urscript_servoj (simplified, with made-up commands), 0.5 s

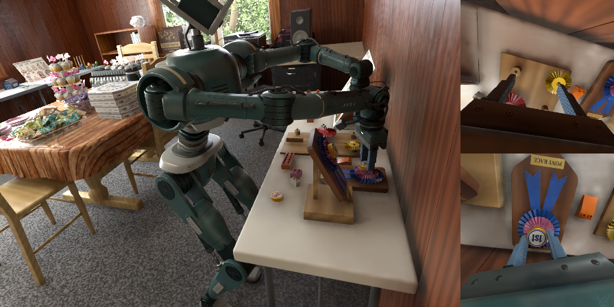R joints 84 -12 -96 40 90 -83 22, 542 80 67, -1 0 -100, -51 86 0, 38. L joints 89 59 -97 97 88 -82 51, 473 320 93, 1 1 -100, 22 -98 0, 84. Torso joints 335. Base. Camera 623 -790 560, -50 74 -45, 86 50 -13
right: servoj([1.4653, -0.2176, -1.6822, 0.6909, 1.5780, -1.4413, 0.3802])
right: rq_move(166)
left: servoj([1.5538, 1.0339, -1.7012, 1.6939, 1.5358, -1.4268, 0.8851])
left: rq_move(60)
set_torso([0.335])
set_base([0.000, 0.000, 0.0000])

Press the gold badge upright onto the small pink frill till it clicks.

right: servoj([1.4548, -0.2293, -1.6829, 0.6683, 1.5727, -1.4346, 0.3674])
right: rq_move(254)
set_base([0.000, 0.000, 0.0001])
